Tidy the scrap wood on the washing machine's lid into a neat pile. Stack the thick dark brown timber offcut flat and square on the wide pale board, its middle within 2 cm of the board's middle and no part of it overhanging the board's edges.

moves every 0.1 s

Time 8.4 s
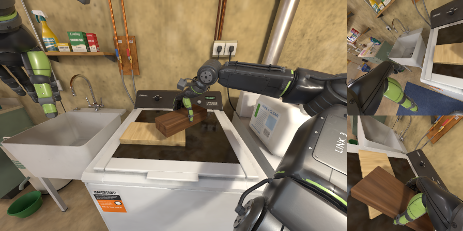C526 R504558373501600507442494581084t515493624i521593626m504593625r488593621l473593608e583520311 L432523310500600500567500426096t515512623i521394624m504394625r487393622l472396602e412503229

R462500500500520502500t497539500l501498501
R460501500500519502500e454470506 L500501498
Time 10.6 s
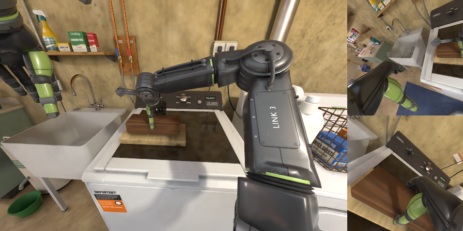C526 R474567375500600509507491599085t515493624i520592626m504593626r488593621l472592608e545508324 L433523310500600500567499426096t515512623i521394624m504394625r487393622l472396602e412503229

R500508499e501508507
R499506498e501507506
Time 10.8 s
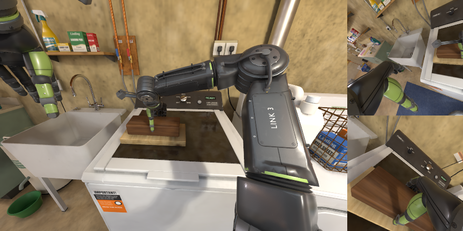C526 R473569375500600510507490599085t515492624i520592626m504592626r488593621l472592608e545510325 L433523310500600499567499426096t515512623i521394624m504394625r487393622l472396602e412503229

Rl500498501
R500501498
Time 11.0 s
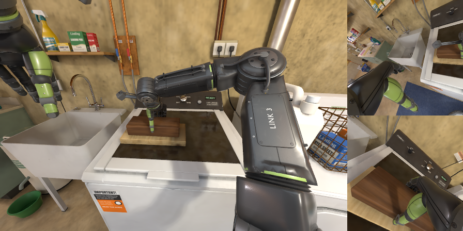C526 R473569375500600510507490599085t515492624i520592626m504592626r488593621l472592608e545511326 L433523310500600500567499426096t515512623i521394624m504394625r487393622l472396602e412503229

hold
Rt498539501r501492501l500499500
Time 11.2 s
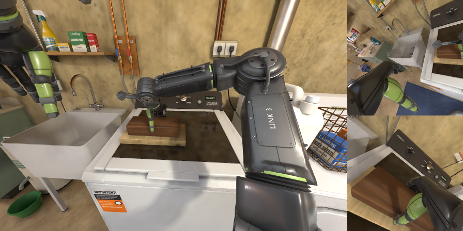C526 R473569375500600510507490599085t515492624i520592626m504592626r488592622l472592608e545511327 L433523310500600500567500426096t515512623i521394624m504394625r487393622l472396602e412503229

R500502499t498529502i500483500m501490499r501494501
Rt499510502i500494501m500497500r500498500
Rt500499500i500501500m500501500r500501500l500502499
Rt500497500i500503500m500503500r500504500
Rt500496499i500505500m500505500r500505500
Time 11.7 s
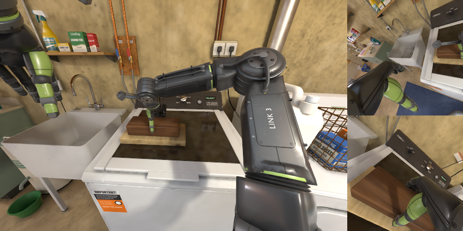C526 R473569375500600510507490599090t515488623i520594626m504594626r488594622l473592608e545511327 L433523310500600500567500426096t515512623i521394624m504394625r487393622l472396602e412503229

R500502498500500500500t500490495i500519495m500521496r500520496l497521488
Rt505483489i500521492m500518495r500520494l497525484
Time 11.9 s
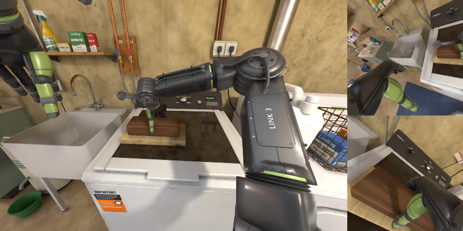C526 R473570375500600510507490599096t516485622i520600625m504600625r488600621l473595607e545511327 L433523310500600500567499426096t515512623i521394624m504394625r487393622l472396602e412503229

Rt497487491m500516494r500517494l499521487
Rt499497497i501507496m500507496l501506495
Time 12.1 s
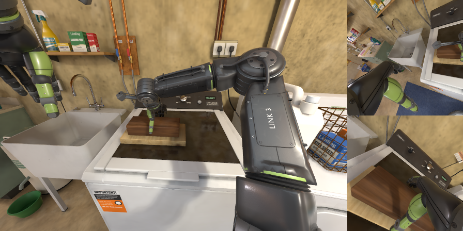C526 R473570375500600510507490599096t518472615i520614619m504613621r488615617l471612597e545511327 L433523310500600499567499426096t515512623i521394624m504394625r487393622l472396602e412503229

Rt498503502l501502498
Rt502503503
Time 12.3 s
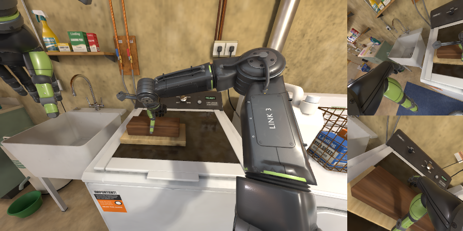C526 R473570375500600510507490599096t515475616i521616618m504616619r487617616l472613596e545511327 L433523310500600500567499426096t515512623i521394624m504394625r487393622l472396602e412503229

Rt501502501
Rt499501500
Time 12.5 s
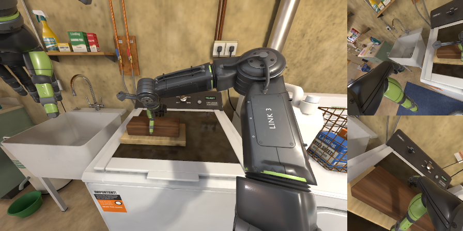C526 R473570375500600510507490599096t516476617i521616618m504617619r487617615l472614595e545511327 L433523310500600500567500426096t515512623i521394624m504394625r487393622l472396602e412503229

hold
R500499498
R499491498e503502501
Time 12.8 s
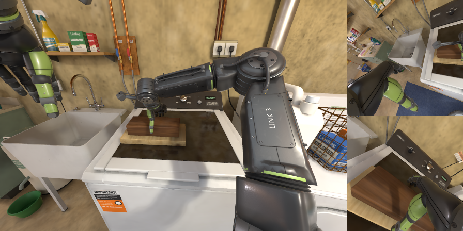C526 R474570375500600510507490599096t515477617i521616618m504617619r487617615l472614595e545511327 L433523310500600500567499426096t515512623i521394624m504394625r487393622l472396602e412503229

R499480497e504504503
R500469496e505505503
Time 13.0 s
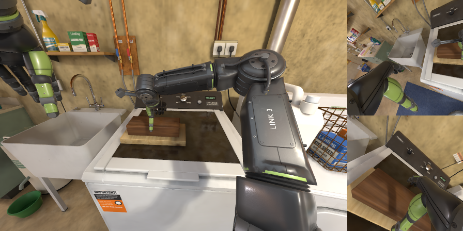C526 R473566375500600510507490599096t515477617i521616618m504617619r487617615l472614595e546512327 L433523310500600500567499426096t515512623i521394624m504394625r487393622l472396602e412503229

R499461495e503504503
R499458495e500500501
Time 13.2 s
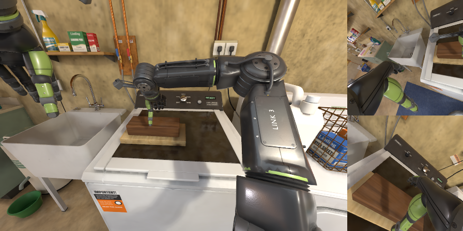C526 R473557374500600510508490599096t515477617i521616618m504617619r487617615l472614595e547513328 L433523310500600500567499426096t515512623i521394624m504394625r487393622l472396602e412503229

R499458495e497493495
R499463495e495490492
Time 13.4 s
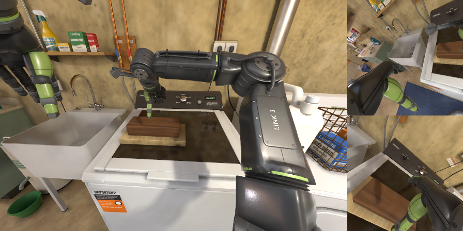C526 R473548373500600509508491599096t515477617i521616618m504617619r487617615l472614595e546512327 L433523310500600500567500426096t515512623i521394624m504394625r487393622l472396602e412503229

R500470495
R500483497
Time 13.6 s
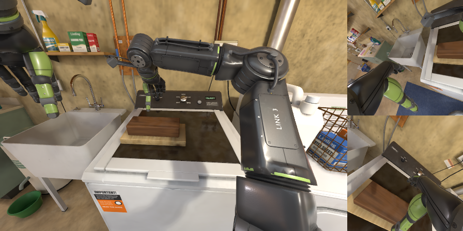C526 R474541372500600509508491599096t515477617i521616618m504617619r487617615l472614595e545510326 L433523310500600500567500426096t515512623i521394624m504394625r487393622l472396602e412503229

hold
hold
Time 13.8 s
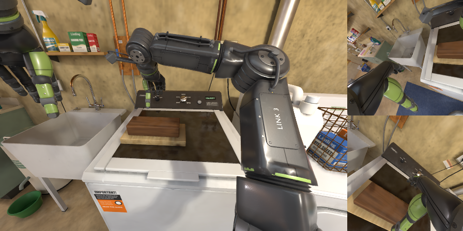C526 R473540373500600509508491599096t515477617i521616618m504617619r487617615l472614595e545509326 L433523310500600500567500426096t515512623i521394624m504394625r487393622l472396602e412503229

hold
hold
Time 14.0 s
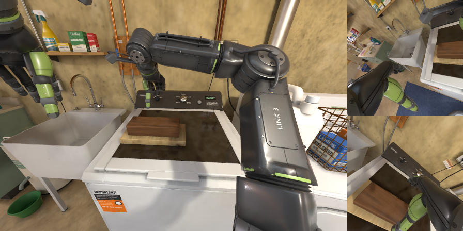C526 R473540373500600509508491599096t515477617i521616618m504617619r487617615l472614595e545509325 L433523310500600499567499426096t515512623i521394624m504394625r487393622l472396602e412503229

hold
hold
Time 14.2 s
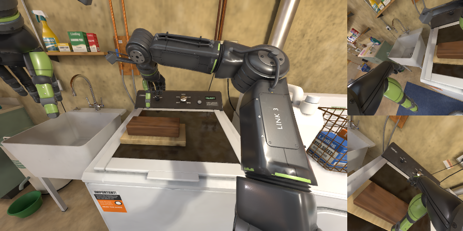C526 R473540373500600509508491599096t515477617i521616618m504617619r487617615l472614595e545509325 L433523310500600500567499426096t515512623i521394624m504394625r487393622l472396602e412503229

R500500498
hold
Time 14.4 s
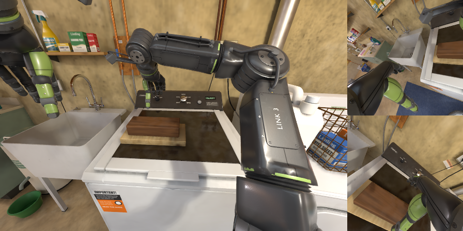C526 R473540373500600509508491599096t515477617i521616618m504617619r487617615l472614595e545509325 L433523310500600500567499426096t515512623i521394624m504394625r487393622l472396602e412503229

hold
hold
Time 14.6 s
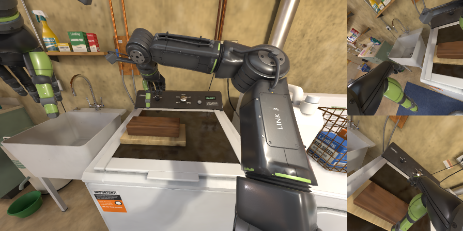C526 R473540373500600509508491599096t515477617i521616618m504617619r487617615l472614595e545509325 L433523310500600500567499426096t515512623i521394624m504394625r487393622l472396602e412503229

done
